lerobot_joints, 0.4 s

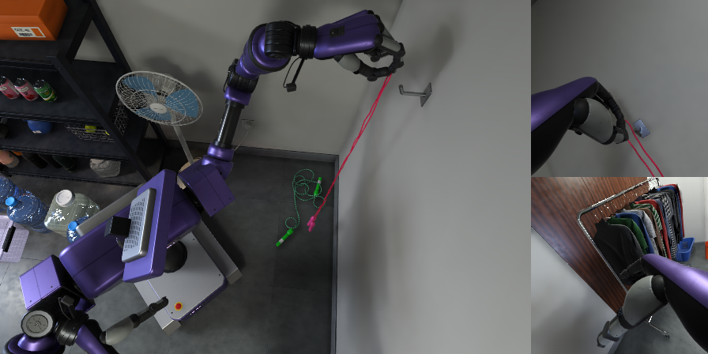R joints 126 33 -40 136 -102 102 -36, 530 -47 1235, 30 84 -45, 94 -35 -3, 168, tips 26 -19 216, 37 182 218, 7 183 219, -22 184 213, -49 181 180. L joints 61 132 12 89 77 -71 32, 393 902 1582, 56 58 -59, -42 -42 -81, 0, tips 30 -71 197, 33 -91 199, 11 -79 110, -18 -76 98, -39 -73 89. Torso joints 150. Camera 701 188 2328, -33 26 -91, 63 78 0
{"right_j1.pos": 125.6, "right_j2.pos": 33.2, "right_j3.pos": -39.8, "right_j4.pos": 136.1, "right_j5.pos": -101.8, "right_j6.pos": 102.0, "right_j7.pos": -35.9, "right_grip.pos": 100, "right_thumb_x.pos": 26.2, "right_thumb_y.pos": -18.6, "right_thumb_z.pos": 216.2, "right_index_x.pos": 36.8, "right_index_y.pos": 182.3, "right_index_z.pos": 218.3, "right_middle_x.pos": 7.0, "right_middle_y.pos": 183.1, "right_middle_z.pos": 219.3, "right_ring_x.pos": -21.9, "right_ring_y.pos": 183.8, "right_ring_z.pos": 212.8, "right_little_x.pos": -49.1, "right_little_y.pos": 180.7, "right_little_z.pos": 180.0, "left_j1.pos": 61.5, "left_j2.pos": 132.3, "left_j3.pos": 12.4, "left_j4.pos": 89.1, "left_j5.pos": 77.5, "left_j6.pos": -71.3, "left_j7.pos": 32.4, "left_grip.pos": 0, "left_thumb_x.pos": 30.5, "left_thumb_y.pos": -70.7, "left_thumb_z.pos": 196.6, "left_index_x.pos": 33.0, "left_index_y.pos": -91.1, "left_index_z.pos": 199.0, "left_middle_x.pos": 11.3, "left_middle_y.pos": -78.6, "left_middle_z.pos": 109.8, "left_ring_x.pos": -17.9, "left_ring_y.pos": -75.5, "left_ring_z.pos": 97.8, "left_little_x.pos": -38.8, "left_little_y.pos": -72.9, "left_little_z.pos": 88.7, "t1.pos": 150.1}

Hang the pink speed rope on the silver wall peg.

{"right_j1.pos": 125.5, "right_j2.pos": 33.2, "right_j3.pos": -39.8, "right_j4.pos": 136.1, "right_j5.pos": -101.7, "right_j6.pos": 102.0, "right_j7.pos": -36.0, "right_grip.pos": 100, "right_thumb_x.pos": 26.1, "right_thumb_y.pos": -18.5, "right_thumb_z.pos": 216.2, "right_index_x.pos": 36.9, "right_index_y.pos": 182.3, "right_index_z.pos": 218.3, "right_middle_x.pos": 6.9, "right_middle_y.pos": 183.1, "right_middle_z.pos": 219.3, "right_ring_x.pos": -22.0, "right_ring_y.pos": 183.8, "right_ring_z.pos": 212.8, "right_little_x.pos": -49.1, "right_little_y.pos": 180.7, "right_little_z.pos": 180.0, "left_j1.pos": 57.9, "left_j2.pos": 130.7, "left_j3.pos": 12.2, "left_j4.pos": 86.6, "left_j5.pos": 75.0, "left_j6.pos": -67.7, "left_j7.pos": 32.9, "left_grip.pos": 0, "left_thumb_x.pos": 31.6, "left_thumb_y.pos": -92.6, "left_thumb_z.pos": 185.6, "left_index_x.pos": 36.2, "left_index_y.pos": -70.0, "left_index_z.pos": 185.9, "left_middle_x.pos": 11.4, "left_middle_y.pos": -77.9, "left_middle_z.pos": 109.9, "left_ring_x.pos": -18.2, "left_ring_y.pos": -76.1, "left_ring_z.pos": 97.4, "left_little_x.pos": -37.8, "left_little_y.pos": -72.5, "left_little_z.pos": 88.8, "t1.pos": 150.2}
